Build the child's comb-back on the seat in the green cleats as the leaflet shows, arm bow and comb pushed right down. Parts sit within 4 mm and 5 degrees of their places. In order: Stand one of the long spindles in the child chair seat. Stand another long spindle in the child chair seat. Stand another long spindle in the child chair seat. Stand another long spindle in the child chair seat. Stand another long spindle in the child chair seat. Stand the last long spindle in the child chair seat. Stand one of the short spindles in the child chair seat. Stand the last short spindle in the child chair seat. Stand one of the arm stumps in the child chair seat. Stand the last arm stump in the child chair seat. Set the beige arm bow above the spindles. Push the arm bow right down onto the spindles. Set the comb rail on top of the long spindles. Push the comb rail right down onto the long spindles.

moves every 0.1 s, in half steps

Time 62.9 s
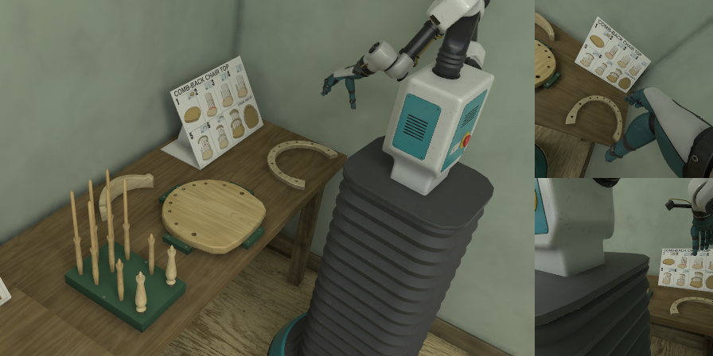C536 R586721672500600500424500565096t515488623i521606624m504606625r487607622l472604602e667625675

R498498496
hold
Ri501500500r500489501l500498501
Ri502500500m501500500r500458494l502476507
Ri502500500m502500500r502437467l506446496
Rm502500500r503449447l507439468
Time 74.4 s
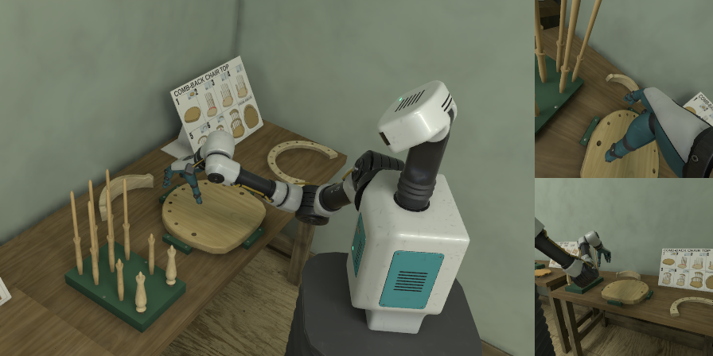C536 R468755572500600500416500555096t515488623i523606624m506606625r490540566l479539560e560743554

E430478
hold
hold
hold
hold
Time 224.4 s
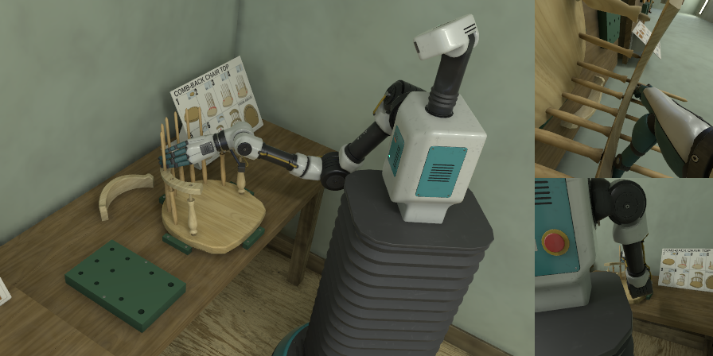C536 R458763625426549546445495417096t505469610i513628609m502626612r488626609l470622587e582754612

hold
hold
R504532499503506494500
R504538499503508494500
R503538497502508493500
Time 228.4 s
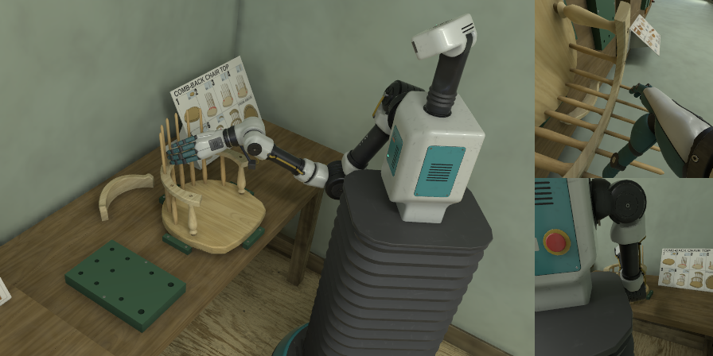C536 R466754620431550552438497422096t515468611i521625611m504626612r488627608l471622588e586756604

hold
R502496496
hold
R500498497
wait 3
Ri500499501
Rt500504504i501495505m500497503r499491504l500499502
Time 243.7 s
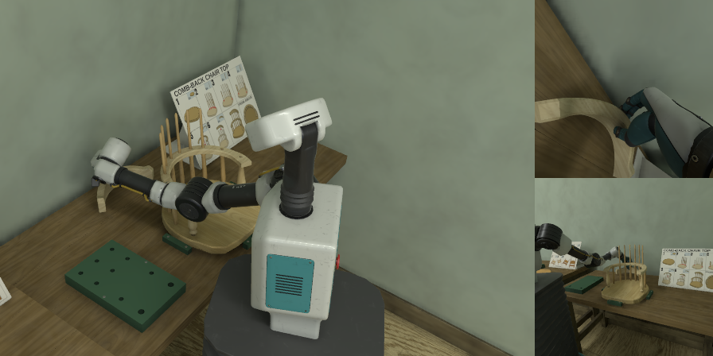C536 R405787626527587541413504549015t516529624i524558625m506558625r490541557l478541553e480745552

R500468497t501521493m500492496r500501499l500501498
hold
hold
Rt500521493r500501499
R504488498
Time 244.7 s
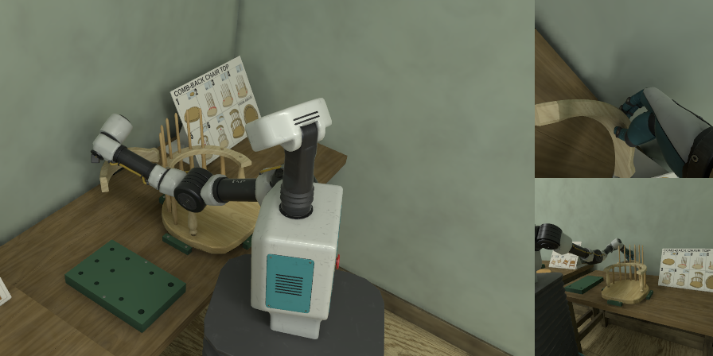C536 R409771631532587537417507555015t516529624i524558625m506558625r490542556l478541551e479740556

R509476501
hold
hold
hold
R502492497
R502480497e496478499
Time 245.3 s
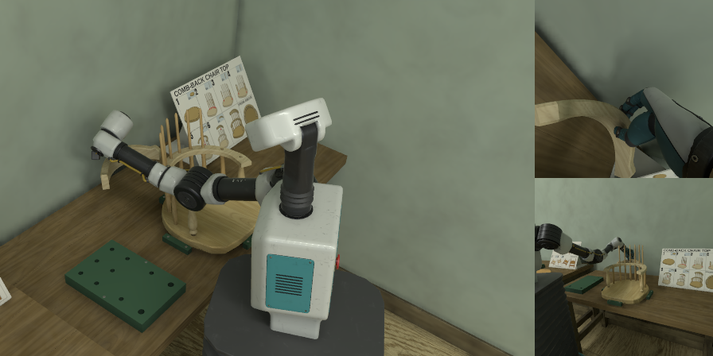C536 R409770631532587537417507556015t516529624i524558625m506558625r490542556l478541551e478739556

R501466498e496458499
R501450498e497440498
R503444495e497436498
R503442495e497434498
R502444497e497434498
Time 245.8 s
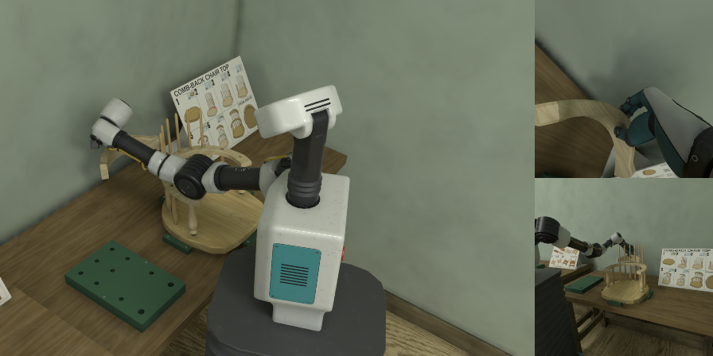C536 R409759631532587537417507556015t516529624i524558625m506558625r490542556l478541551e478727556

R502454497e498438499
R502454497e498440499
R502458497e500440497
R502454497e498438499
R501452496e498436499
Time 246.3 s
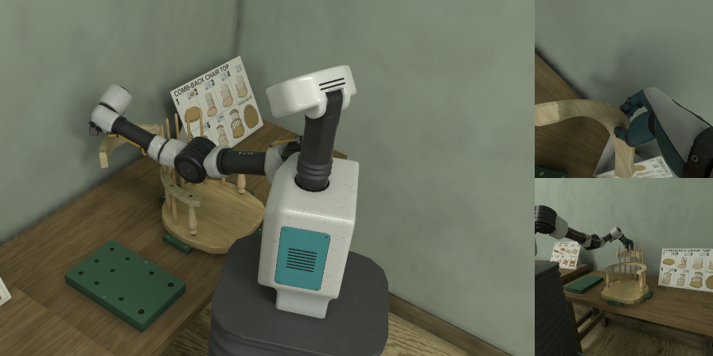C536 R409748631532587537417507556015t516529624i524558625m506558625r490542556l478541551e478713555

R503454495i498490497m499493497r499501500e498440499
R503454495e498440499
R504454498e498438499
R502452497e497436501
R505454496e497438501
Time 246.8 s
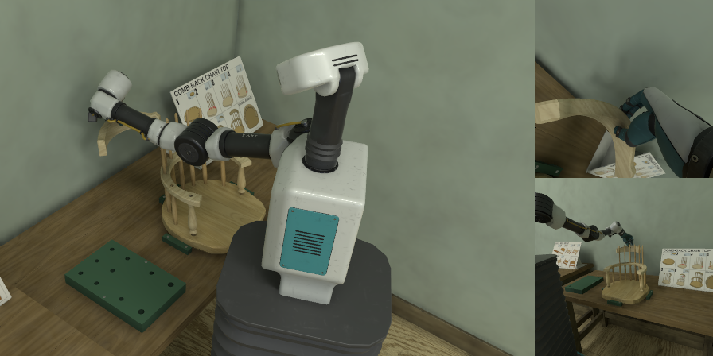C536 R409737631532587537417507556015t516529624i524559626m506559625r490543556l478541551e478698554

R502452497e497436501
R502456497e497438501
R503464495e497444501
R505478496
hold
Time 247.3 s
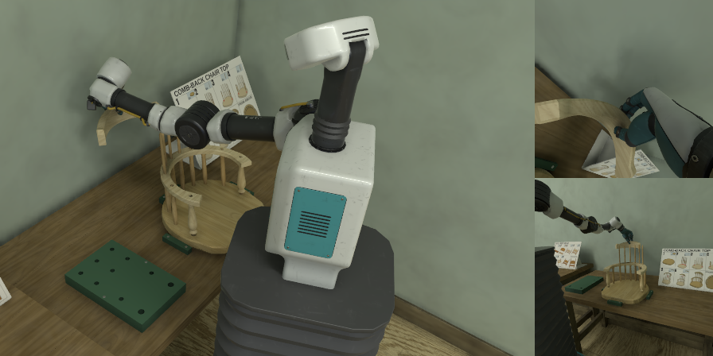C536 R409728631532587537417507556015t516529624i524559626m506559625r490543556l478541551e478686554

hold
hold
hold
hold
R534478507498506499500
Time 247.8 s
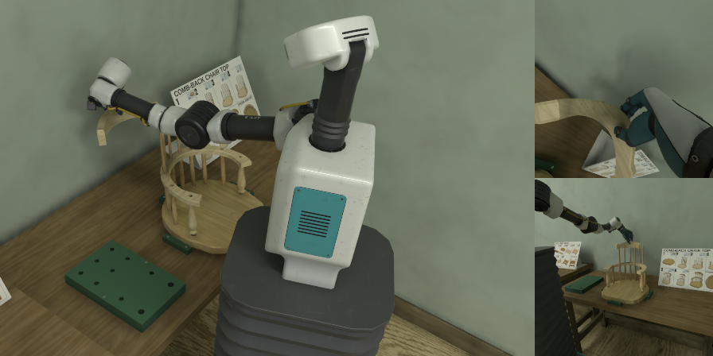C536 R409729631532587537417507556015t516529624i524559626m506559625r490543556l478541551e478687554

R565466516498512499500
R587454522498514499500
R595442515498510499500
R600432506498504499500
R601430495497496498500
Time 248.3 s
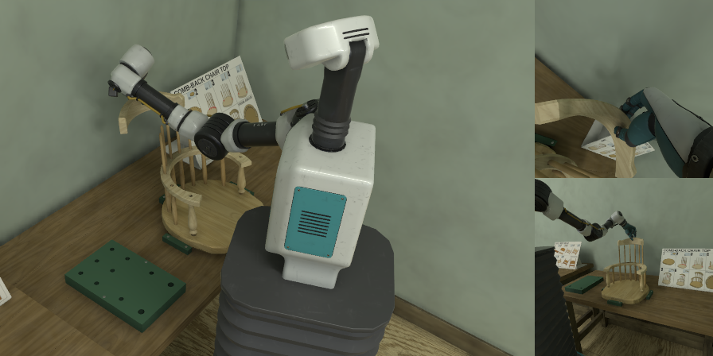C536 R428718635535587533422508562015t516529624i524559626m506559625r490543556l478541551e492700562

R601442480497488498500
R597470465497478498500
R585494459498474496500
R551500472498482496500
R516498487
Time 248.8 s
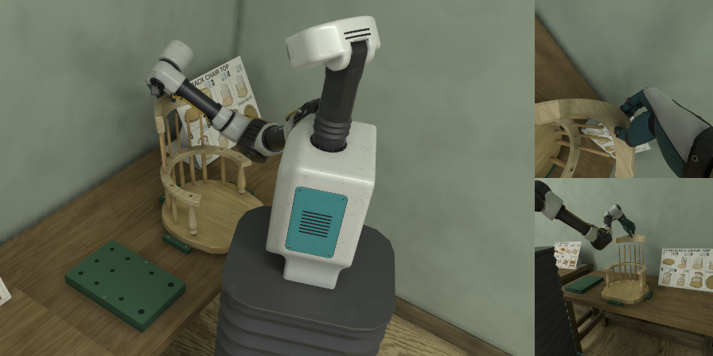C536 R450712629531587538413510549015t515529624i524559626m506559625r490543556l478541551e518708574

R499496494
hold
hold
R502504497499500502500
R503516495499498504500
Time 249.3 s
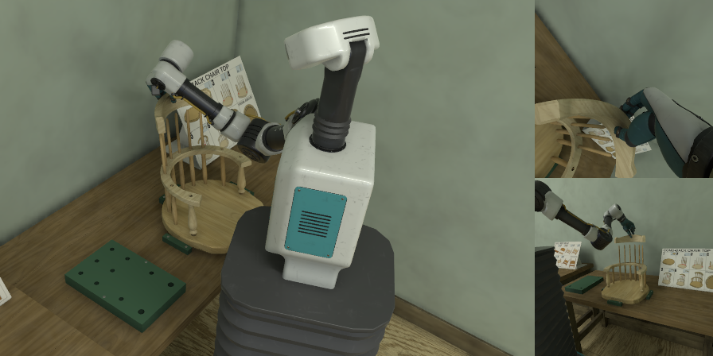C536 R449713629531588537413511549015t515529624i524559626m506559625r490543556l478541551e518708574

R502522494501498506500
R501516496
R501510496
R501508496t500521493i498489496m500493498
R504508498
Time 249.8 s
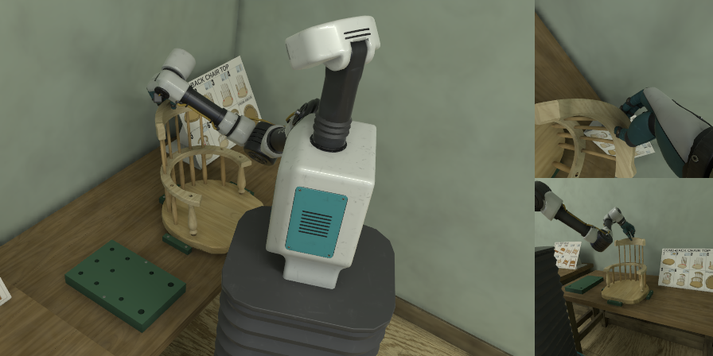C536 R449718628529588537413508548015t515529624i524559626m506559626r490543556l478541551e522710574

R508508503
R509506504
R506504502
R504502498
hold
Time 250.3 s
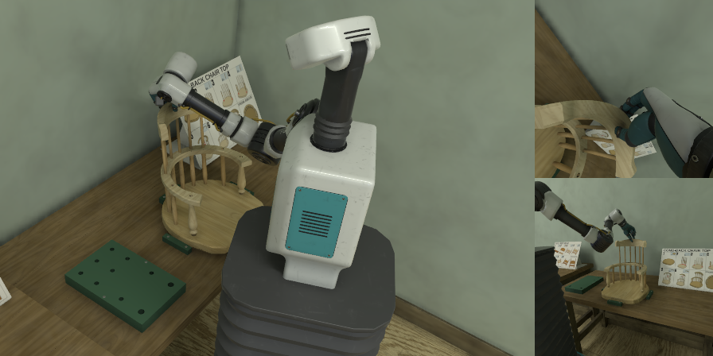C536 R450721629529588537413508548015t514530624i524559626m506560626r490543556l478541551e524710575

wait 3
Rt502518494i498490496m500492496
Rt501508498i499496499m500496499
Rt500499500i500501500m500501500
Rt500498500i500503500m500503500
Rt500496500i500504500m500505500
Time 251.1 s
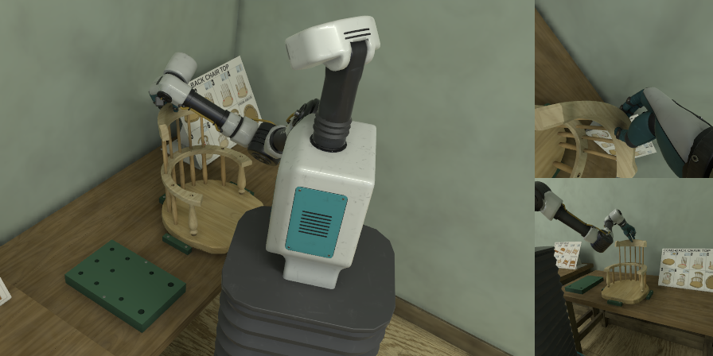C536 R450721629529588537413508548019t514527624i524561626m506562627r490543556l478541551e524710575

Rt500488500i500515499m500515499r500499502l500499501
Rt501490500m500513499r500500504l501498505
Rt501495500m500508499r500499504l501499504
Ri500503500r500498507l501498504
Rl500499504
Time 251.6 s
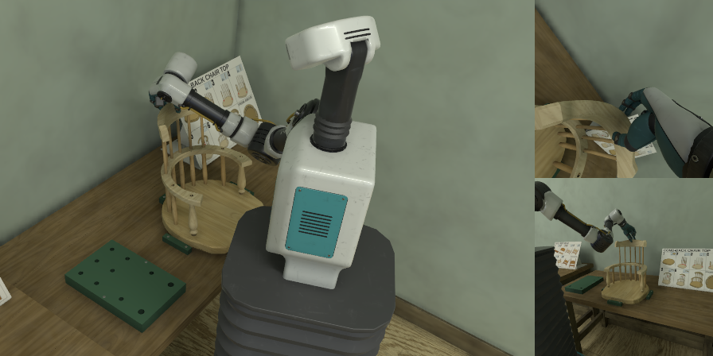C536 R450721629529588537413508548041t515519624i524575625m506575626r490541563l479539556e524710575

Ri500499500
R498476499r500500502l500501503
R494448501t500498500i500502500m500502500l501500502
R492438504500494500500t500486500i500515500m500514500l501500501
R491454503499482502500t500474500i500526500m500526500
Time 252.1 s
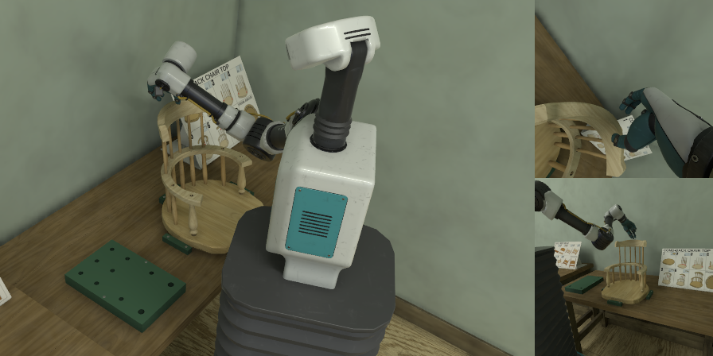C536 R449713630528588538411508545057t515511625i524584626m506583626r490540566l479539560e521707576

R491476506501472503500t500472499i500524500m500527500
R493492507499466504500m500518499
R494498505498462503500i500507498
R493498503498460503500i500503499
R494500501498460503500
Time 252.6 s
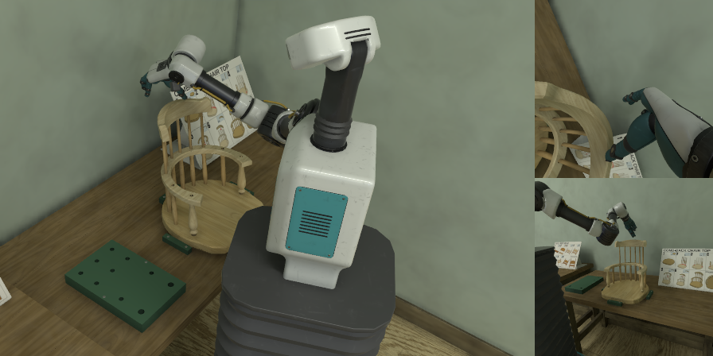C536 R446712632513589543401507516096t515488623i524604625m506606625r490540566l479539559e530700583

R496500499498460503500
R498498499497460505500
R499498497497460505500
R502498497498460503500
R502498497496460502500
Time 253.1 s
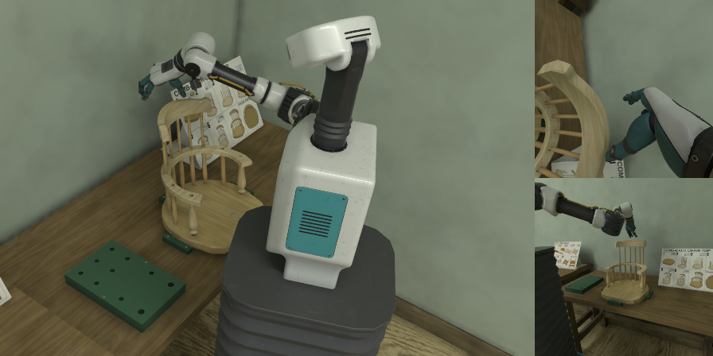C536 R445712632495590543402504481096t515488623i524605625m506606625r490540566l479539559e542689591

R505496496496460502500
R506498495496460502500
R510496492496462502500
R513496492494462501500
R516494491494462501500
